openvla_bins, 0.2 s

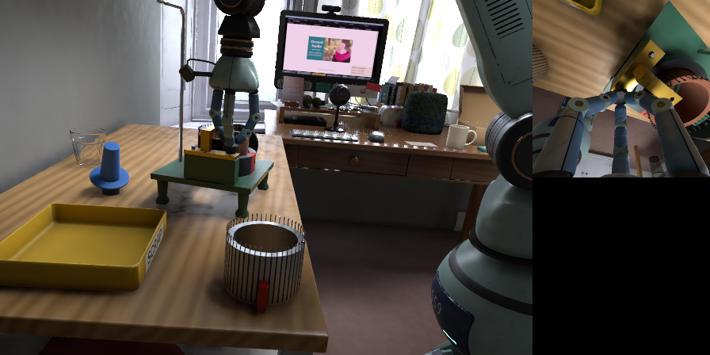R -67 -78 772, -8 95 30, 11 -29 95, 12, tips 0 -15 147, 12 7 146, -12 6 146. Base. Camera 320, 8 -95 -30

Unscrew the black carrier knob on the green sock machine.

128 128 128 136 41 100 27 128 128 128 129 129 128 128 129 128 128 128 128
